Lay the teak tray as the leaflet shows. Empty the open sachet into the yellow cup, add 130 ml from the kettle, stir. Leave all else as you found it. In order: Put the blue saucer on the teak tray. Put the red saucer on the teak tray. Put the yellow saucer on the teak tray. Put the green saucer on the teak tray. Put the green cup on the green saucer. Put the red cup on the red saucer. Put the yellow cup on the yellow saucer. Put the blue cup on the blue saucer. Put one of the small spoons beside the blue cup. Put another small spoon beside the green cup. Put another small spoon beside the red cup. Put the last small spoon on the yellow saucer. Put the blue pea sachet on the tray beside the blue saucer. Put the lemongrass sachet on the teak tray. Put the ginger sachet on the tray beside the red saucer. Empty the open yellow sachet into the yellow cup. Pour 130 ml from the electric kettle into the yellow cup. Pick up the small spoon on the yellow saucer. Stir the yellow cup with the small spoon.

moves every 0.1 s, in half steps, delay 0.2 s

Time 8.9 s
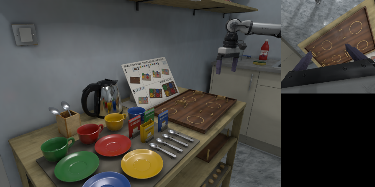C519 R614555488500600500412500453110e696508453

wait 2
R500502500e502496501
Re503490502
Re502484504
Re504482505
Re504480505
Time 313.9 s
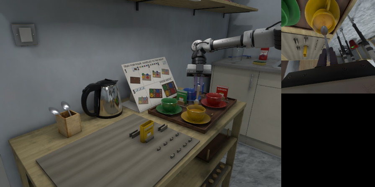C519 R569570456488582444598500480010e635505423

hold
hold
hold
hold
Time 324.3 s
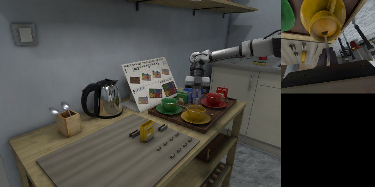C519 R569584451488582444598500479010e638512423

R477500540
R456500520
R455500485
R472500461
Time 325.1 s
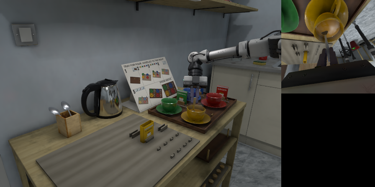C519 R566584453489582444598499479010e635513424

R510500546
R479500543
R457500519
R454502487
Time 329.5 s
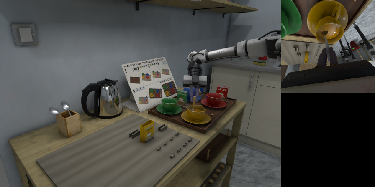C519 R566584455489582444598499479010e633513425

R538498527
R512500547
R478502542
R458502524
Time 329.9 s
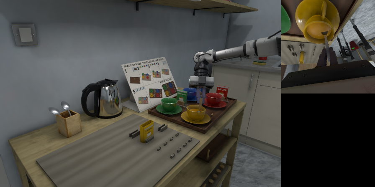C519 R573584454488582444598500479010e639512422

R465500508
hold
R499500502
hold
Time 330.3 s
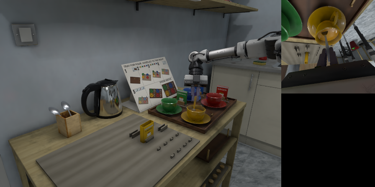C519 R567584459489582443598499479010e631514426

hold
hold
hold
R491500476
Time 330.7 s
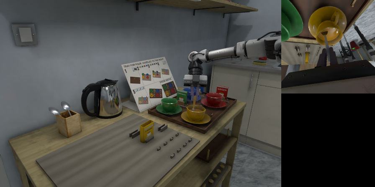C519 R567584460488582444598500479010e631514426

R487500455
R505498452
R534498466
R547500499
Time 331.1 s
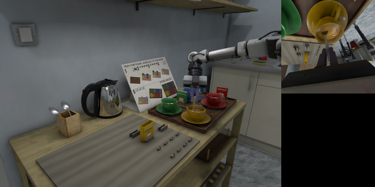C519 R566585455489582444598499479010e633513425

R539500528
R510500546
R479500543
R458502517
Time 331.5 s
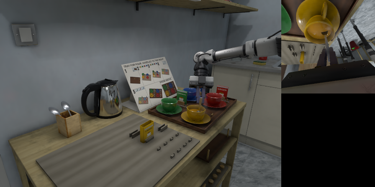C519 R573584454488582444598500479010e639512423

R454502487
R475500460
R502498453
R534498469
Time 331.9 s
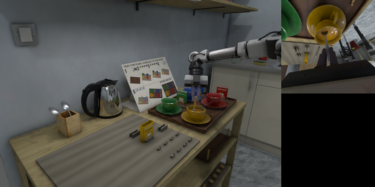C519 R567585458489582443598499479010e632514426

R549498496
R537500528
R512500547
R479502541
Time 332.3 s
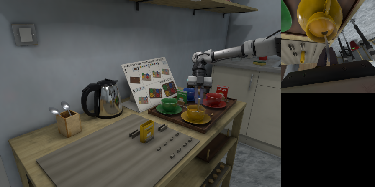C519 R571584452488582444598500479010e639512422

R456502520
R455500485
R472500461
R506500455
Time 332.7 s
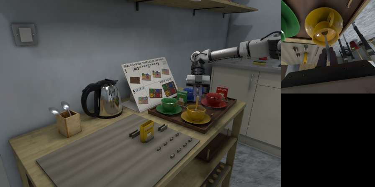C519 R569585459488582443598499479010e633514425

R534498466
R548498498
R539500528
R510500546
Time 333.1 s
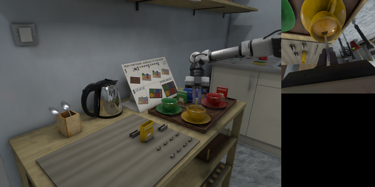C519 R569584452488582444598500479010e637512423

R479502543
R458500517
R454500487
R474500462
